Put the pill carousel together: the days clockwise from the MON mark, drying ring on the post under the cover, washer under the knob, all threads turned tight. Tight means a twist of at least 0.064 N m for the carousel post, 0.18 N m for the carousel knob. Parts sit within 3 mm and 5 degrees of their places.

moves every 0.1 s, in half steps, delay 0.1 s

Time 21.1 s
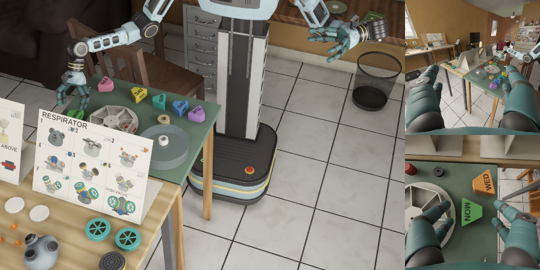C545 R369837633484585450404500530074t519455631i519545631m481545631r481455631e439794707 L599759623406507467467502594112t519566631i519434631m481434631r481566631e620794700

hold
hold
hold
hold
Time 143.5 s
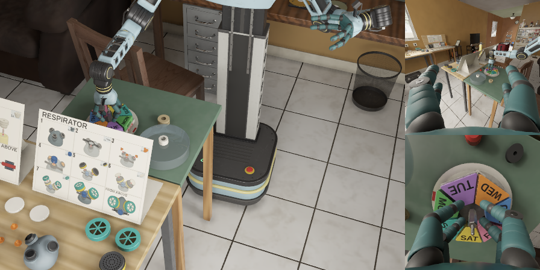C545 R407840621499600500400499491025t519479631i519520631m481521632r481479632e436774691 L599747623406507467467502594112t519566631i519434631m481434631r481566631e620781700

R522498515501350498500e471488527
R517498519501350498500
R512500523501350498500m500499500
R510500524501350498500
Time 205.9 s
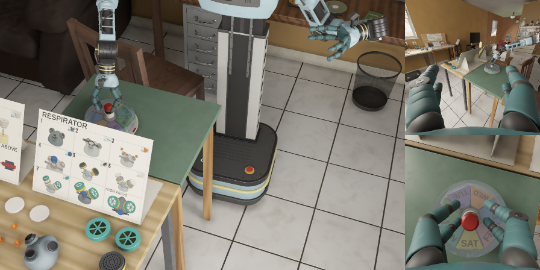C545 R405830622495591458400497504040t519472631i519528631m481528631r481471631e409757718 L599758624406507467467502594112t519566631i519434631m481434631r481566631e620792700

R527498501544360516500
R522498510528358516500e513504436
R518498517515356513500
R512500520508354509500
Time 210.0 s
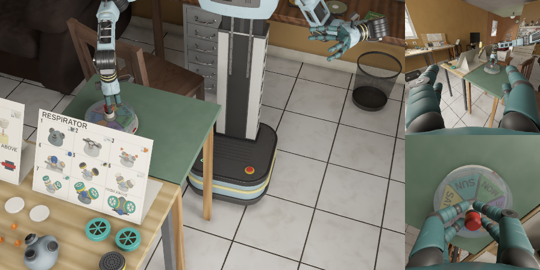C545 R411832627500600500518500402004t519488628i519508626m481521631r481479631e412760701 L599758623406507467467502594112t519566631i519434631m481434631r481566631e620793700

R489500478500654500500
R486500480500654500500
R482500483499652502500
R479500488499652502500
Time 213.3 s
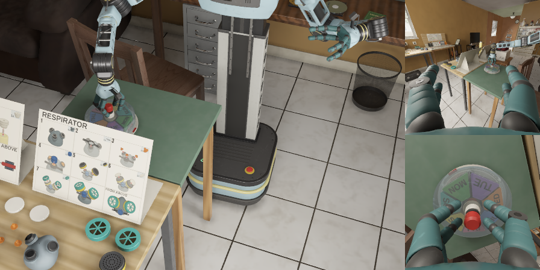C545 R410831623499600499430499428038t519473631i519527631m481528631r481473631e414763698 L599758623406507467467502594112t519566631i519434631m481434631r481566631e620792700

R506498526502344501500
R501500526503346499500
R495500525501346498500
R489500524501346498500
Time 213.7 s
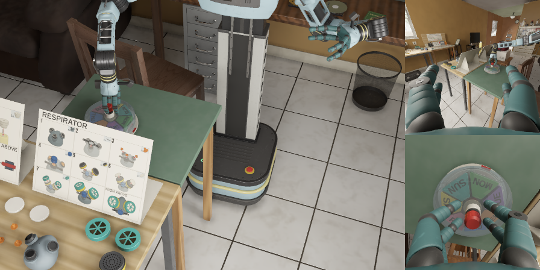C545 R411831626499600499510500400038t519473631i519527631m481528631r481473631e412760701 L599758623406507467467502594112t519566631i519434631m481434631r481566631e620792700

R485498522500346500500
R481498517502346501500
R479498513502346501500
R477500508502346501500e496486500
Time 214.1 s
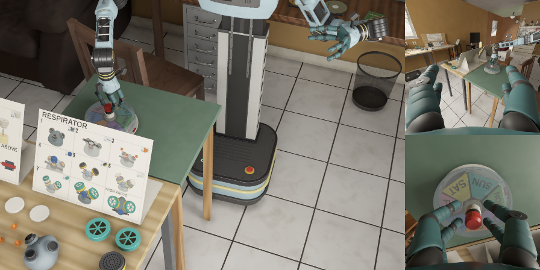C545 R409831630500600499582500443038t519473631i519527631m481528631r481473631e411758704 L599758623406507467467502594112t519566631i519434631m481434631r481566631e620792700

R477500503500346500500
R476498498500346500500
R479498493500344500500
R480498486499344502500
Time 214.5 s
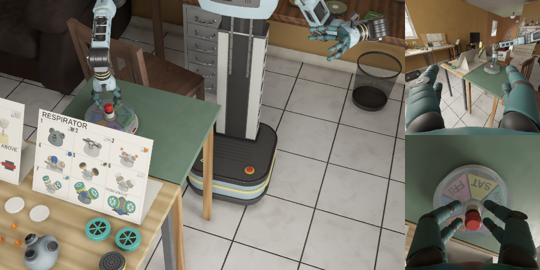C545 R405832630500600500597500525038t519473631i519527631m481528631r481473631e410756704 L599758623406507467467502594112t519566631i519434631m481434631r481566631e620792700

R486498485499352502500
R491498488499394502500
R497498494499440502500
hold
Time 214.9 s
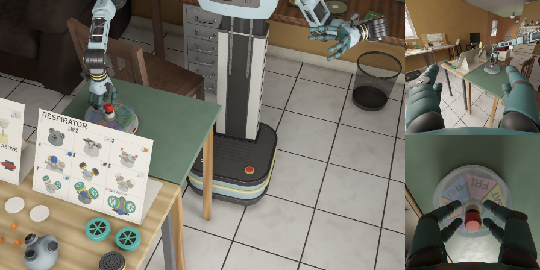C545 R402831628500600500554500584038t519473631i519527631m481528631r481473631e411756701 L599758623406507467467502594112t519566631i519434631m481434631r481566631e620792700

R499500502
hold
hold
hold
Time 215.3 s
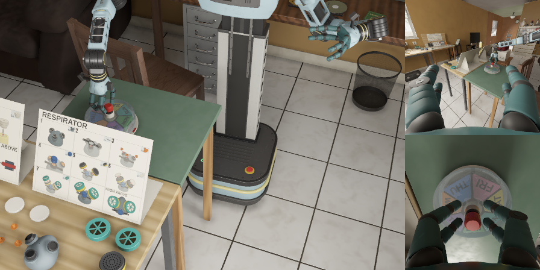C545 R402832628500600500539500592038t519473631i519527631m481528631r481473631e411756701 L599758623406507467467502594112t519566631i519434631m481434631r481566631e620792700

Rt500511500i500488500m500489500r500512500
R501498503500508500500
R504500509500548500500t500511500i500488500m500489500r500512500
R507500516500594500500t500499500i500499499m500498499r500503499
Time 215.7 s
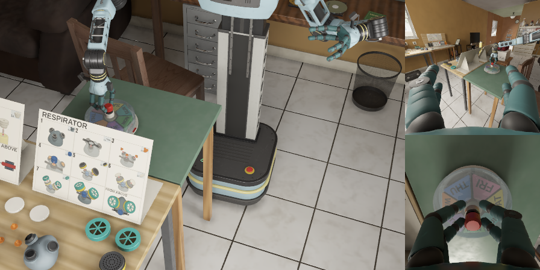C545 R402831628500600500541500591019t519483631i519518631m481523632r481479632e411756701 L599758623406507467467502594112t519566631i519434631m481434631r481566631e620792700

R514500520500632500500t500500498i500497497m500492497r500508496e494496515
R518500517500648500500t500504497i500492495m500486495r500514494
R523500513499652497500t500507497i500489495m500483494r500516494
R526500508499654497500i500492497
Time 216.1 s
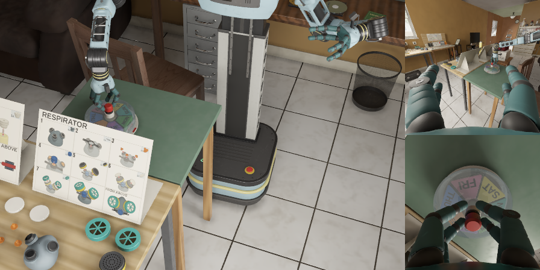C545 R404832630499600500590501544009t519486629i519511628m481523631r481480631e410756703 L599758623406507467467502594112t519566631i519434631m481434631r481566631e620793700

R527500501498654499500t500502499
R525500496500654500500i500499500
R524500490500654500500
R521498484501654498500
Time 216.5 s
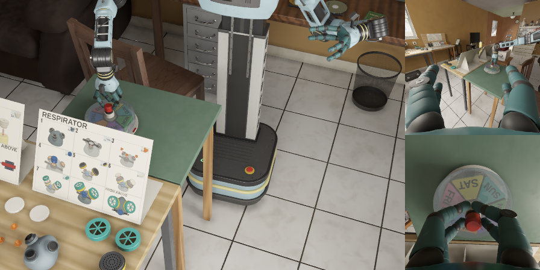C545 R408832630500600500592500460000t519489627i519506626m481522631r481480631e410757705 L599758623406507467467502594112t519566631i519434631m481434631r481566631e620793700

R515500481500654500500e509510480
R511500476498654499500
R505500475500654500500
R501500473498654499500
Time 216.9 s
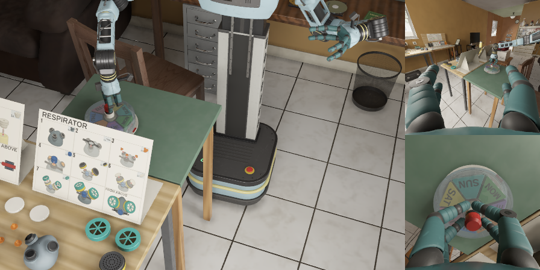C545 R411832627500600500530500404000t519489627i519506626m481522631r481480631e412759702 L599758623406507467467502594112t519566631i519434631m481434631r481566631e620793700

R494500474500654500500
R489500475499654502500
R484500479499654502500m500485495r500516494
R479500484497654501500e509508484
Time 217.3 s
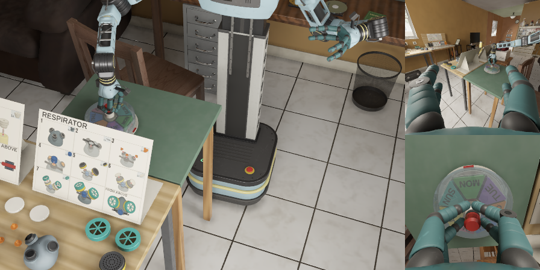C545 R411832623500600501456501410000t519489627i519506626m481521630r481479631e414762698 L599758623406507467467502594112t519566631i519434631m481434631r481566631e620792700

R476498489497654501500
R474498492497654501500
R471500498500654500500
R473500503500654500500
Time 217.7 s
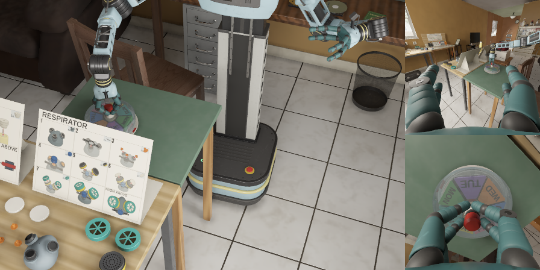C545 R407832621500600500401500486000t519489627i519506626m481521630r481479631e415763696 L599758623406507467467502594112t519566631i519434631m481434631r481566631e620792700

R474500510500654500500
R476500514499654502500e499504511
R480500519499654502500
R485500522499646502500
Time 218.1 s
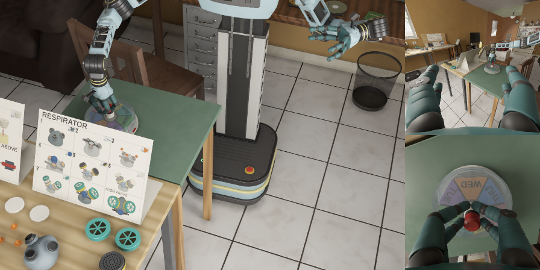C545 R403832622500600500425500566000t519489627i519506626m481520630r481478631e416765696 L599758623406507467467502594112t519566631i519434631m481434631r481566631e620792700

R492500518500606500500
hold
hold
R499498502500506500500
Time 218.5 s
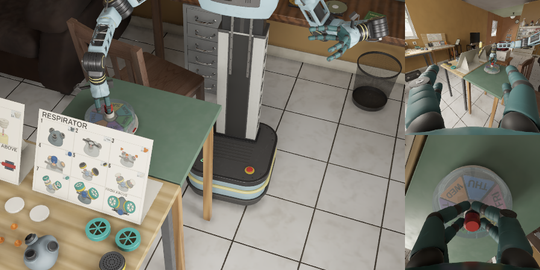C545 R401832624500600500472500596000t519489627i519506626m481521630r481479631e416766699 L599758623406507467467502594112t519566631i519434631m481434631r481566631e620792700

hold
hold
hold
R499500502500504500500
R500500500500498500500t500497501i500503501m500489496r500514495
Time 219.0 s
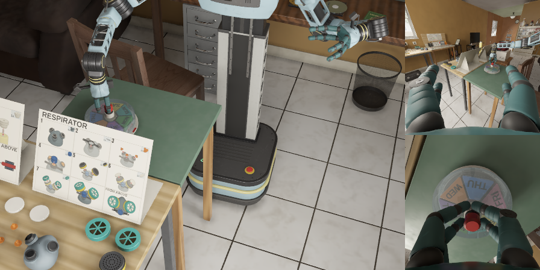C545 R401832624500600500473500596000t519489627i519506626m481521630r481479631e416766699 L599758623406507467467502594112t519566631i519434631m481434631r481566631e620792700

R503500495500458500500t500491503i500511504m500497499r500505499
R507498488500410500500t500486503i500519504m500504500r500496500
R512498486500370500500t500487502i500518503m500506500r500494500
R517498487500352500500t500492501i500512502r500494500
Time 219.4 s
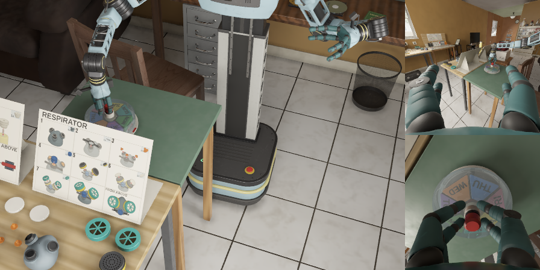C545 R402832623500600500449500586024t519478630i519518630m481523631r481477631e416766698 L599758623406507467467502594112t519566631i519434631m481434631r481566631e620792700

R522498489499346502500e497488489
R525498493499346502500r500499500e495488493
R524498498500346500500e494488499
R524498502500346500500e493490501
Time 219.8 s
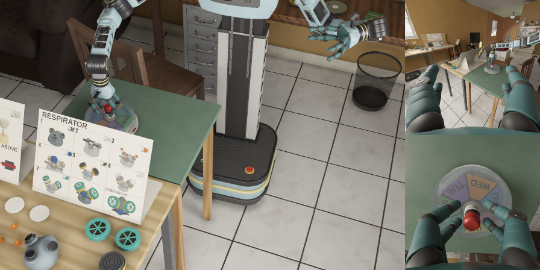C545 R405832621499600500402499518038t519473631i519527631m481527631r481472631e416764696 L599758623406507467467502594112t519566631i519434631m481434631r481566631e620792700

R523500508501346498500e493490508
R523498513500346500500e491488511
R520498518500346500500
R516498521500344500500
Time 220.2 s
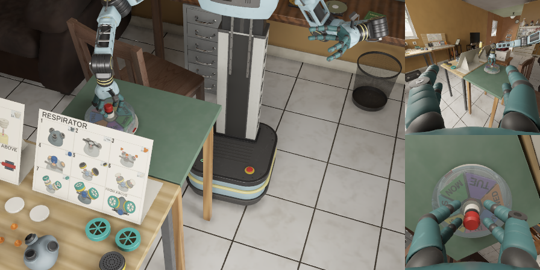C545 R409832622499600500423499436038t519473631i519527631m481528631r481473631e415763697 L599758623406507467467502594112t519566631i519434631m481434631r481566631e620792700

R511500525501344498500
R506500526503346499500
R501500526501346498500
R495498525500346500500
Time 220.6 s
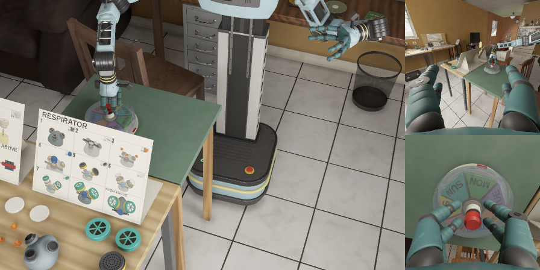C545 R411832626500600500499500400038t519473631i519527631m481528631r481473631e413761700 L599758623406507467467502594112t519566631i519434631m481434631r481566631e620792700

R489500524500346500500
R485498522500346500500
R481498517502346501500e492482507
R479498513502344501500
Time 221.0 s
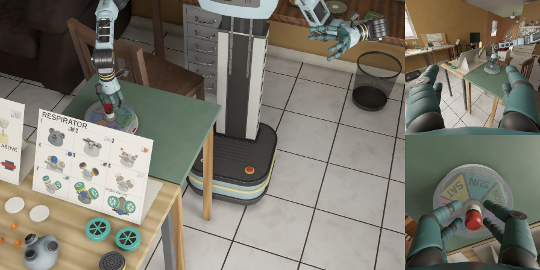C545 R409832629500600500575500434038t519473631i519527631m481528631r481473631e411759703 L599758623406507467467502594112t519566631i519434631m481434631r481566631e620792700

R477500508502344501500
R476500502500346500500
R477498496500346500500
R479498493500346500500
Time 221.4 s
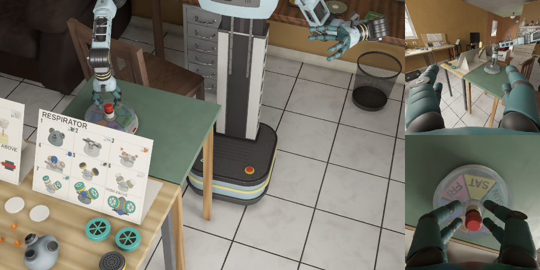C545 R405832630500600500599500515038t519473631i519527631m481528631r481473631e410756704 L599758623406507467467502594112t519566631i519434631m481434631r481566631e620792700

R482498487499344502500
R485498487499352502500
R491498488499392502500
hold
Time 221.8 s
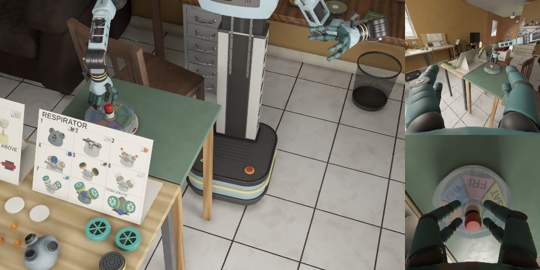C545 R402832628500600500554500584038t519473631i519527631m481528631r481473631e411756702 L599758623406507467467502594112t519566631i519434631m481434631r481566631e620792700

R498498499
hold
hold
hold
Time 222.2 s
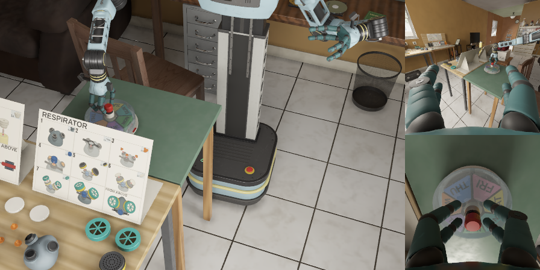C545 R402832628500600500539500592038t519473631i519527631m481528631r481473631e411756701 L599758623406507467467502594112t519566631i519434631m481434631r481566631e620792700

R502498501t500512500i500488500m500489500r500512500
R503498502500508500500
R505498507500548500500t500511500i500488500m500489500r500512500
R510498515498594499500i500494500m500501500r500499500e493494512
R515500518498630499500t500501499i500497499m500495498r500506498
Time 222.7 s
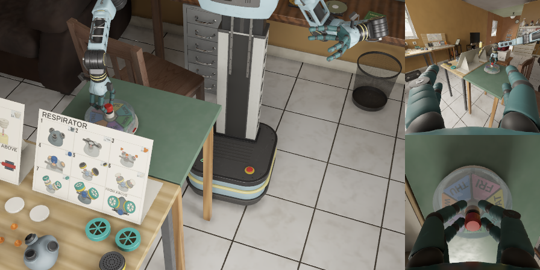C545 R402832628500600500545500589016t519484631i519516631m481522632r481479632e411756701 L599758623406507467467502594112t519566631i519434631m481434631r481566631e620792700

R521500516501646498500t500503498i500494497m500489497r500511496
R524500514501652498500t500506497i500489495m500483495r500517494
R526500508501654498500t500507497i500488494m500481494r500518493
R527500501500656500500i500492496
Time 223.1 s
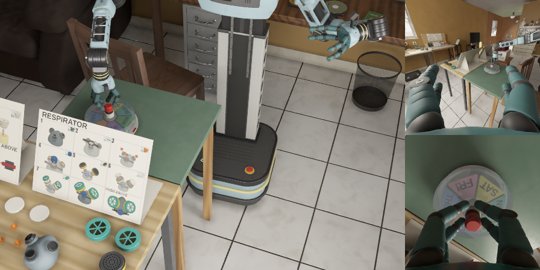C545 R404832630500600500594500534004t519489629i519509629m481522631r481480631e410756704 L599758624406507467467502594112t519566631i519434631m481434631r481566631e620793700

R526500494500654500500i500496498
R525500489500654500500t500496501i500506502m500491497r500508497
R522500485498654499500t500494502i500508503m500494498r500506498e506508485
R518500480498654499500t500495502
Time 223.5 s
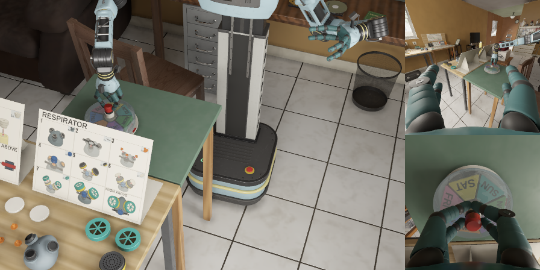C545 R408832630500600500592500460000t519491628i519505627m481522631r481480631e411758704 L599758624406507467467502594112t519566631i519434631m481434631r481566631e620793700

R513500477498654499500t500501500i500499500m500488497r500512497
R506498473500654500500t500507498i500491496m500482494r500519494
R501498473500656500500i500490496
R494500474500656500500t500504498r500519493
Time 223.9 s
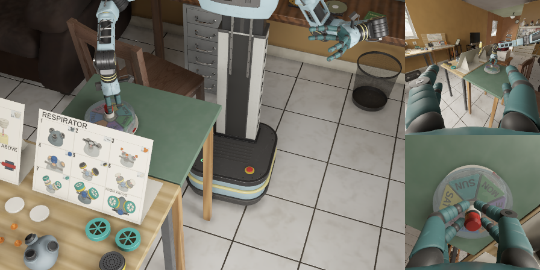C545 R411832627500600500519500402002t519489629i519508628m481521631r481479631e412760701 L599758623406507467467502594112t519566631i519434631m481434631r481566631e620792700

R489500475498654499500i500497498
R484500479498654499500t500496501i500505502m500493498r500510497e511510481
R479500484499654502500t500494502i500508503m500496499r500507498
R476500489499654502500t500495502
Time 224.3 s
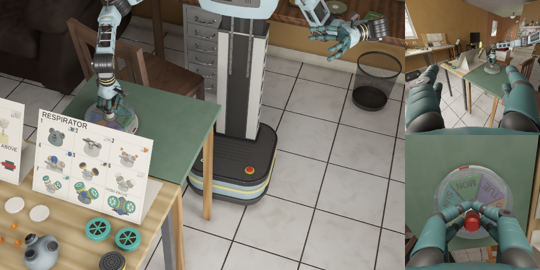C545 R410832622501600500437501422000t519491628i519505627m481521631r481478632e415763697 L599758623406507467467502594112t519566631i519434631m481434631r481566631e620792700

R474500492499654502500t500501500i500499500m500489497r500513496
R475500500500654500500t500507497i500491496m500483494r500520493
R475500504500654500500i500490496
R475500511500654500500i500494497e499504506
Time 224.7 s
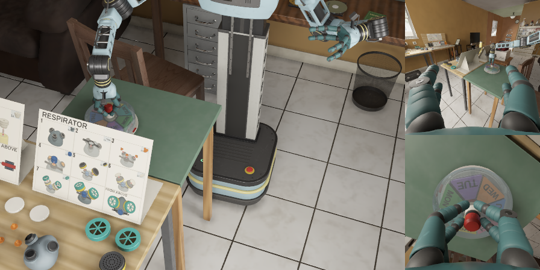C545 R406832620500600500400500497002t519489629i519508628m481521631r481478631e416764695 L599758623406507467467502594112t519566631i519434631m481434631r481566631e620792700

R478500515499654502500t500499501i500501500m500487496r500515495
R482498520499654502500t500494503i500508503m500495499r500507499
R487498523500646500500t500495502r500507498
R492500518500606500500t500500499i500501500m500489497r500513496
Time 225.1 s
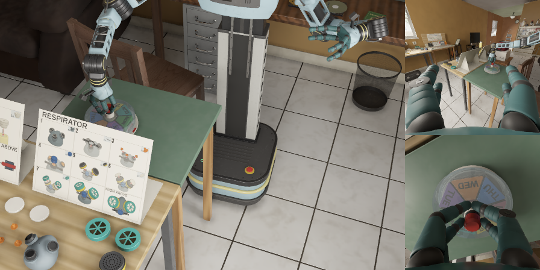C545 R402832622500600500433500574001t519490629i519507627m481521631r481479631e416765697 L599758623406507467467502594112t519566631i519434631m481434631r481566631e620793700

Rt500506497i500491496m500483494r500519493
Rm500482494
Rm500483494
Rt500499501i500500501m500487496r500514496
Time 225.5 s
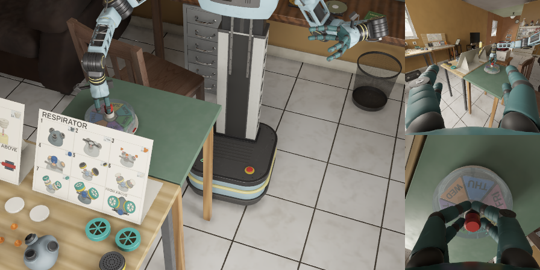C545 R401832624500600500473500596000t519491628i519505626m481521631r481479631e416766699 L599758623406507467467502594112t519566631i519434631m481434631r481566631e620793700

Rt500495502i500508503m500495498r500506498
R502498501500500500500t500495502
R502498501500504500500t500494502i500508503m500496499r500505499
R501498503500506500500t500491501i500511502m500500499r500500499
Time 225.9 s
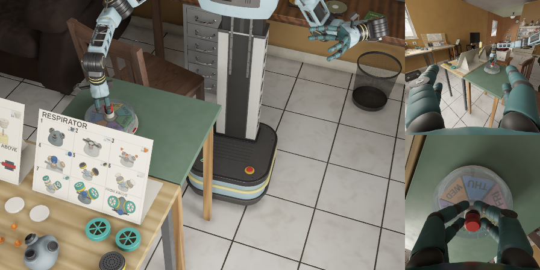C545 R401832624500600500474500596008t519487630i519511629m481522631r481479631e416766699 L599758623406507467467502594112t519566631i519434631m481434631r481566631e620793700

R504498498500472500500t500488501i500514502m500504500r500496500
R508500491500424500500t500490501i500513501m500505500r500495500
R512498486500378500500r500495500
R516498484499356502500m500502500r500497500e500488484
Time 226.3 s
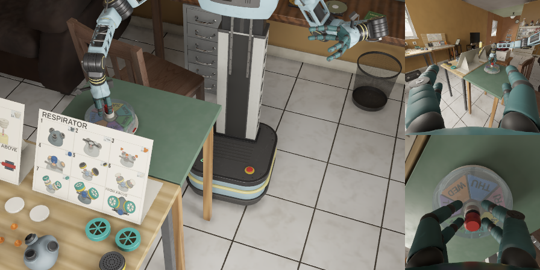C545 R402832623501600500454500589034t519475631i519524631m481526631r481475631e416766698 L599758624406507467467502594112t519566631i519434631m481434631r481566631e620793700

R519498488499348502500t500499500
R523498492499346502500
R524498498500346500500
R524498502500346500500
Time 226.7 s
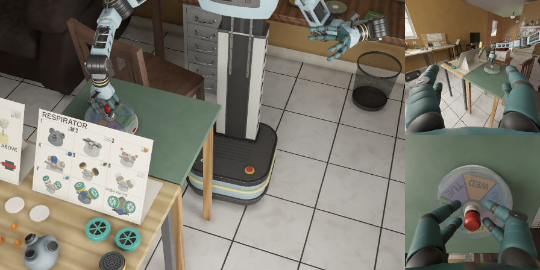C545 R405832621500600500403500524038t519473631i519527631m481527631r481473631e416764696 L599758623406507467467502594112t519566631i519434631m481434631r481566631e620792700

R524498507500346500500
R524500511500346500500
R521500516501344498500e489484512
R516500521501344498500
